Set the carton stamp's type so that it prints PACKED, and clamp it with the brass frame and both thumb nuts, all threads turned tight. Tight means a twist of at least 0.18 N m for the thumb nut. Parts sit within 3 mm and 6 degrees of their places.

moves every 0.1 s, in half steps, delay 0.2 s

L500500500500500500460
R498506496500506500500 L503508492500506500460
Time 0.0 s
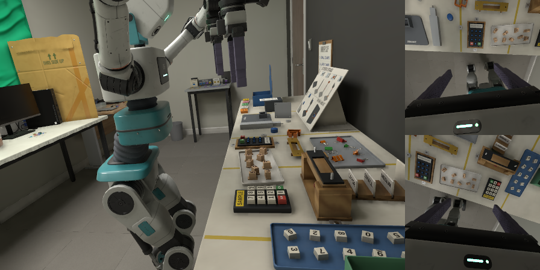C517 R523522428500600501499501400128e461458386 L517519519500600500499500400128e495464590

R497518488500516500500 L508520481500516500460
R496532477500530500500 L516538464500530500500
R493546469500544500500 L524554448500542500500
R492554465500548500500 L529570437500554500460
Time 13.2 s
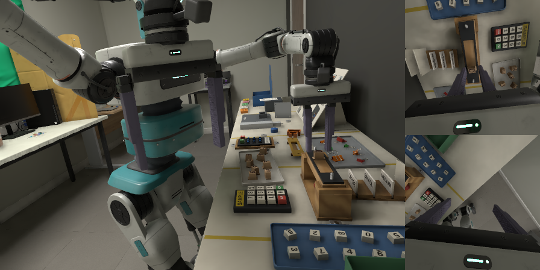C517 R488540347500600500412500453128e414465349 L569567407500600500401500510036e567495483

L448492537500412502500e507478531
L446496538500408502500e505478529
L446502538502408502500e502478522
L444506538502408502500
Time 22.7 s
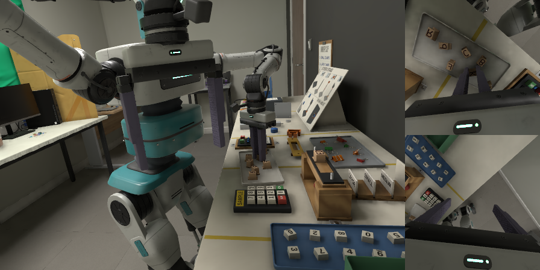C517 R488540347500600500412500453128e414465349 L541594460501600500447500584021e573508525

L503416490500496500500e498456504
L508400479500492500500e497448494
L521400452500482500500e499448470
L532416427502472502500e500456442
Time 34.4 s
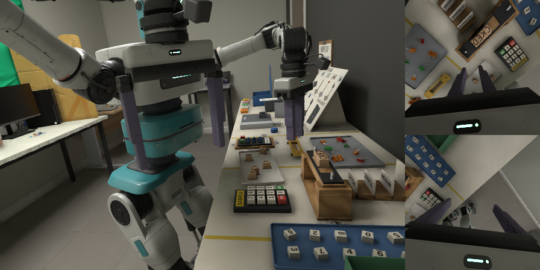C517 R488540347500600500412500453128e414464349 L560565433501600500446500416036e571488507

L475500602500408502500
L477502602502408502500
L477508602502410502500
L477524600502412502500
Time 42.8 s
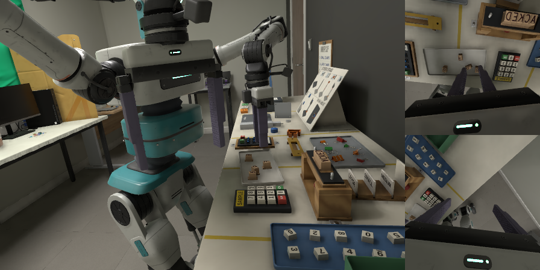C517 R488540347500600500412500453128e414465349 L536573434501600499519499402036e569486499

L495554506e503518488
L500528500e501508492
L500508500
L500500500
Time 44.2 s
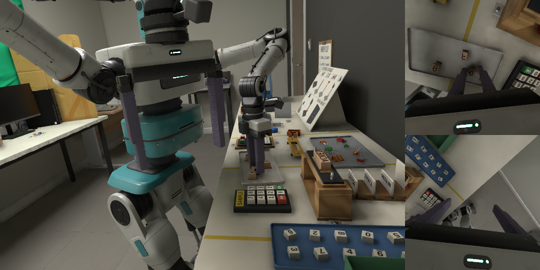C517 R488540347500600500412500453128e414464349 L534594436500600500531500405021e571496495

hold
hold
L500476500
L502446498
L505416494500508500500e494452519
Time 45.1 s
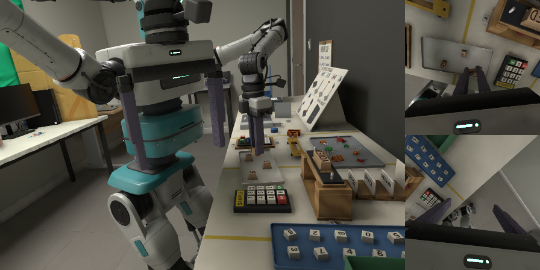C517 R488540347500600500412500453128e414465349 L537571432501600500514500401021e569485498

L548468425500588500500
L551486423500592500500e490518447
L551496423498592498500e486518442
L551502421498592498500e484524442
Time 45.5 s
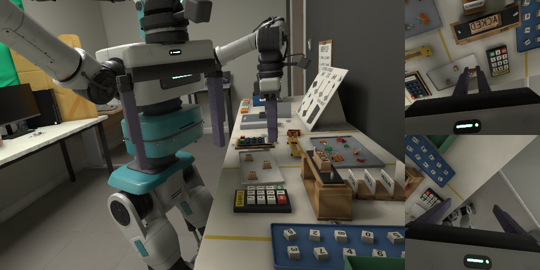C517 R488540347500600500412500453128e414464349 L547562417499600501452500412021e567487489

L551502423498592498500e481530438
L551504421498592498500e473528435
L551504423498590498500e465524432
L546508431498582498500e461524433
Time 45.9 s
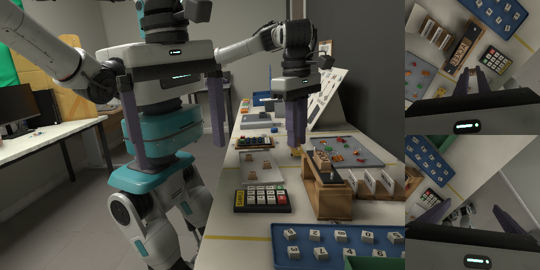C517 R488540347500600500412500453128e414464349 L558562400499600500407499463021e562493475

L539512442498570498500e460522443
L529516459498550496500
L519520474498530496500
L509514487498514498500
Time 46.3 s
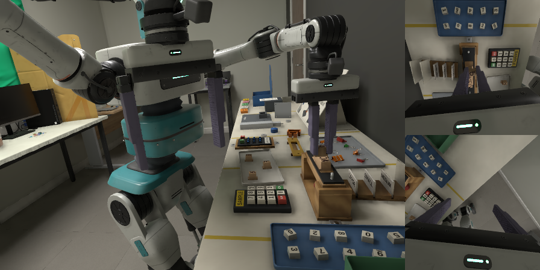C517 R488540347500600500412500453128e414464349 L566565388499600501401499513021e554497461

hold
L502500500
hold
L500502500
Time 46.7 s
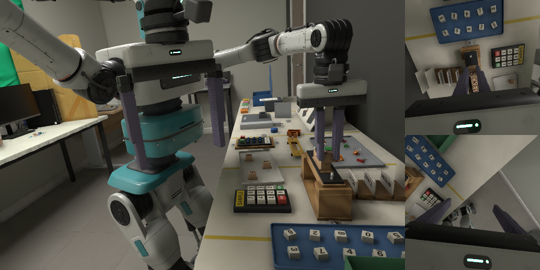C517 R488540347500600500412500453128e414464349 L567566386500600500402500519021e553499460

L500510500
L500520500
L500524500
L500522500
L500518500
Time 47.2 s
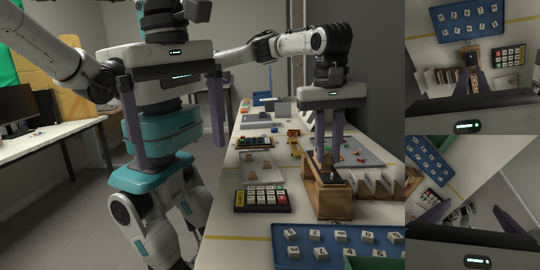C517 R488540347500600500412500453128e414464349 L567570386500600500402500519021e553501460

L502514500
L502510500
L500508500500500500511
hold
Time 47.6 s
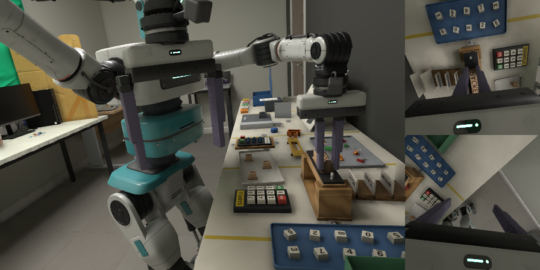C517 R488540347500600500412500453128e414464349 L567573386500600500402500519021e553502460

L500508500
hold
hold
hold
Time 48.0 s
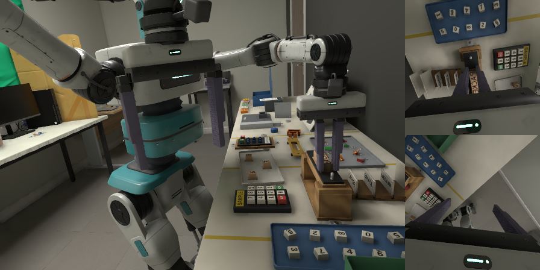C517 R488540347500600500412500453128e414464349 L567574386500600500402500519032e553503460

hold
hold
hold
L500482500500500500522
L500464504
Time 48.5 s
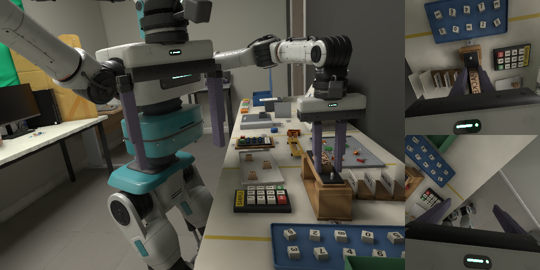C517 R488540347500600500412500453128e414464349 L567574386500600500402500519032e553503460

L503462526
L508470555
L515480588e560472593
L516486610e562472617
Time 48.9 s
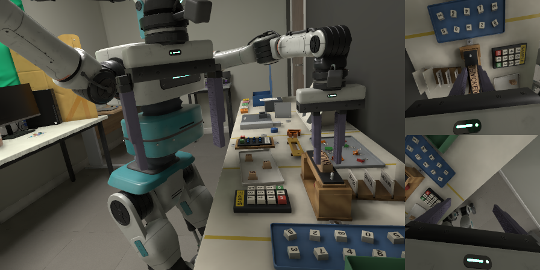C517 R488540347500600500412500453128e414464349 L568567392500600500402500519054e558499467

L517492623e555484627
L516496627e542494627
L518498627e529492624
L518500629
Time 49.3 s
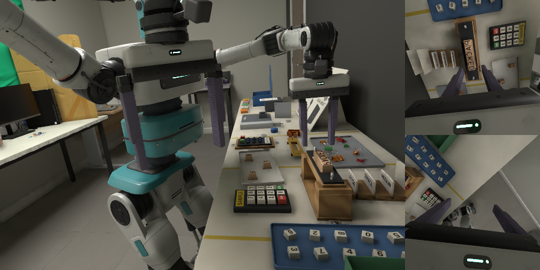C517 R488540347500600500412500453128e414464349 L571565414501600499402501519054e570495493

L518502627
L518502627
L518504627
L516510627502502500500e477512618
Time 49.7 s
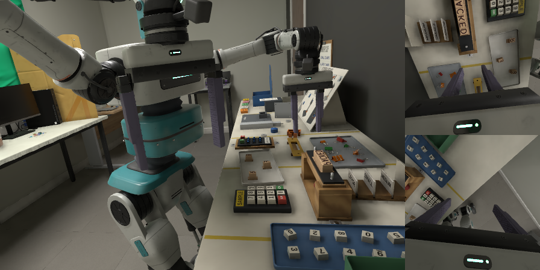C517 R488540347500600500412500453128e414465349 L575565441500600499402501519054e572495521

L517524625e468514613
L517540617
L514564592
L509580565
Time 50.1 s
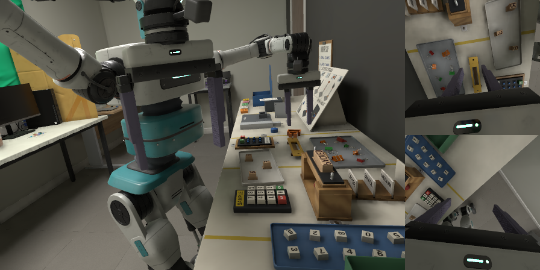C517 R488540347500600500412500453128e414465349 L579570472501600499402501520054e566499546

L504572535
L503552512
L502526502
L500508500
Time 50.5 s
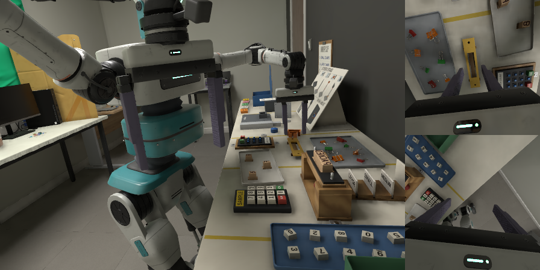C517 R488540347500600500412500453128e414465349 L581583481500600499402500520054e562505553

hold
hold
L502516500
L502534500
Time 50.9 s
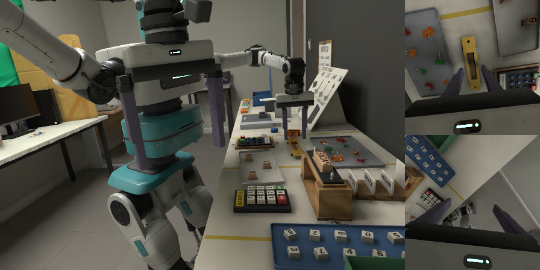C517 R488540347500600500412500453128e414464349 L581586481500600500402500520054e562506553

L502540500
L500534500500500500477
L498520500
L500508500
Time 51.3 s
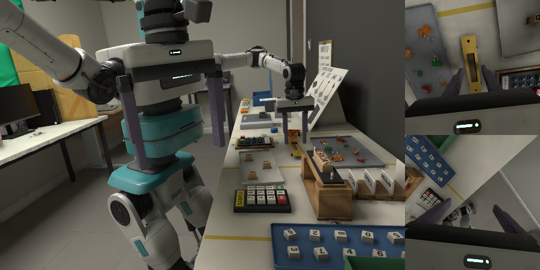C517 R488540347500600500412500453128e414464349 L581593481500600500402500520054e563508552

hold
hold
hold
hold
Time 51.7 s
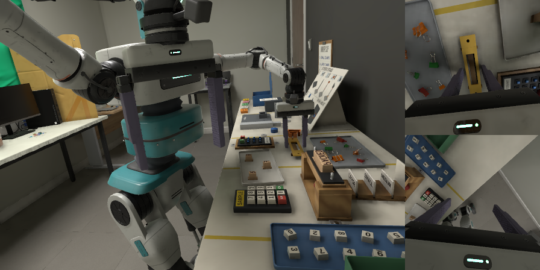C517 R488540347500600500412500453128e414464349 L581594481500600500402500520051e563508552

hold
hold
L500476500e498486500
L500446498
L500416486
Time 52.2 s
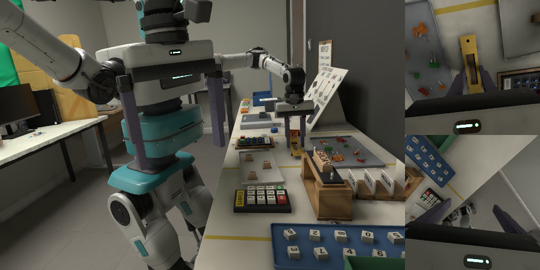C517 R489540347500600500412500453128e414464349 L581592481500600500402500520039e563507552

L495400471
L490404441
L487422412e533462423
L486446392e535460399
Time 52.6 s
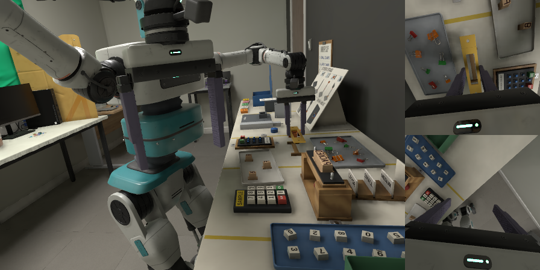C517 R488540347500600500412500453128e414464349 L580575476501600500402501520039e565501548

L485466382
L483482377
L483492377
L483496375
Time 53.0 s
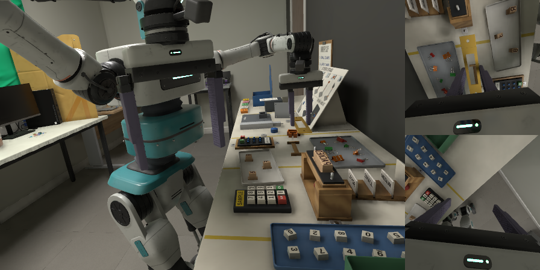C517 R488540347500600500412500453128e414465350 L577565452500600501402500520039e572495524

L483500375498498500500e495494379
L483502375e485498382
L485502378e475504383
L484506384e466508388
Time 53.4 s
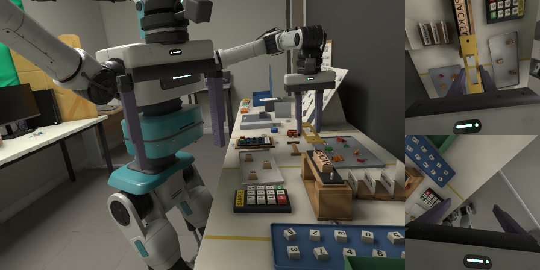C517 R488540347500600500412500453128e414464349 L573564422499600501402499519039e571494496

L487508394e461512399
L492512423e466512424
L497516453
L500510480
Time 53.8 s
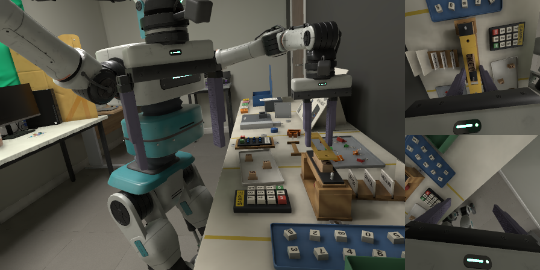C517 R488540347500600500412500453128e414464349 L569566401499600501402499519039e563496474

hold
L502498500
hold
L502500500
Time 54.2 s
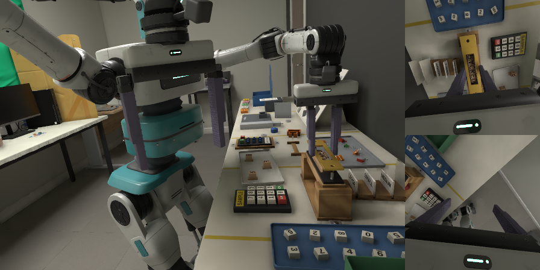C517 R488540347500600500412500453128e414464349 L569568397500600500402500519039e561498472

L502506502
L500510502
L500510500
L500508500
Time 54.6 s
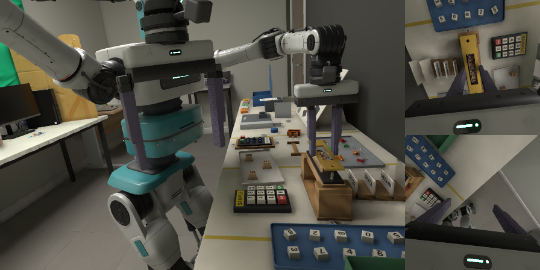C517 R488540347500600500412500453128e414464349 L569569397500600500402500519039e562498472

L500508500
L500508500
L500508500
L500510500
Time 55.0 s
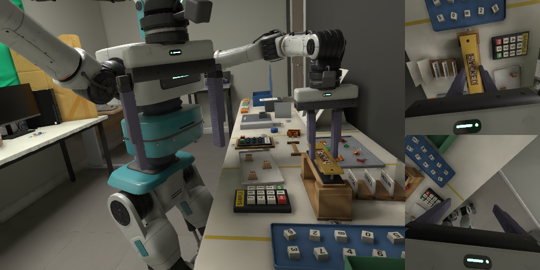C517 R488540347500600500412500453128e414464349 L569571397500600500402500519039e562499472

L500510500
L500510500
L500508500
L500508500500500500510
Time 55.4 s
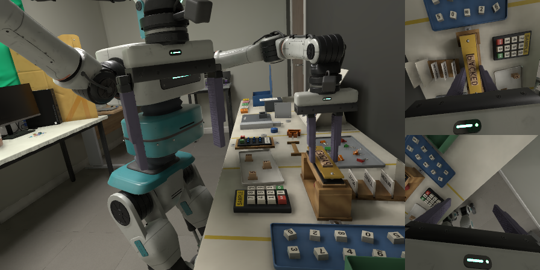C517 R488540347500600500412500453128e414464349 L569573397500600500402500519039e562501472

hold
L500502500
hold
hold
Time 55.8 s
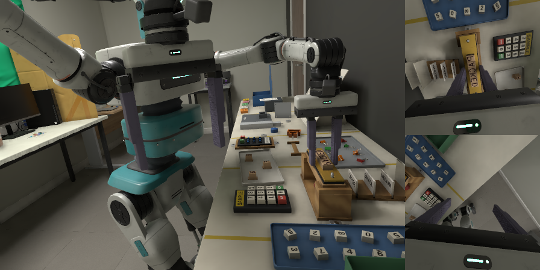C517 R488540347500600500412500453128e414464349 L569574397500600500402500519049e562501472

hold
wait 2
L500480502500500500490
L501462506500498500500
L512460523500490500500
